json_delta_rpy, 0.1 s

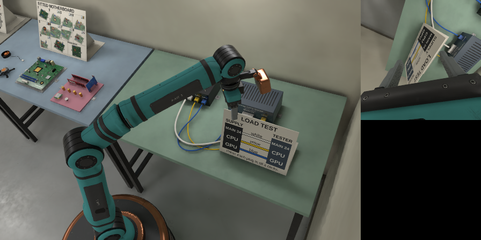R 684 -173 318, 0 -1 -100, 43 90 -1, 79. Base. Camera 200 -759 1227, 27 57 -78, 80 -58 -15

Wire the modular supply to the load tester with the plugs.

{}
